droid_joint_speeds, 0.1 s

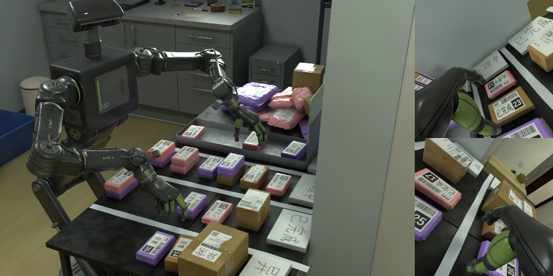R joints 74 49 -103 117 25 -60 82, 472 -157 84, 7 2 -100, 99 13 7, 84, tips 15 -3 125, 24 96 126, 6 96 125, -10 41 64, -22 40 58. L joints 72 63 -80 114 42 -68 67, 518 281 182, 7 1 -100, -99 -14 -8, 84, tips 15 3 124, 24 -96 126, 7 -97 125, -10 -40 66, -21 -39 60. Torso joints 413. Base. Camera 1377 -1248 1073, -51 74 -45, 83 56 -2

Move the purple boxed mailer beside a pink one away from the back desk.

[-0.10, -0.65, 0.02, -0.09, -0.09, -0.48, 0.33, 0.12, 0.000, 0.000, 0.000, 0.000, 0.000, 0.000, 0.000, 0.000, 0.000, 0.000, 0.000, 0.000, 0.000, 0.000, 0.000, 0.00, 0.00, 0.00, 0.00, 0.00, 0.00, 0.00, 0.12, 0.000, 0.000, 0.000, 0.000, 0.000, 0.000, 0.000, 0.000, 0.000, 0.000, 0.000, 0.000, 0.000, 0.000, 0.000, 0.001, 0.000, 0.000, 0.00]
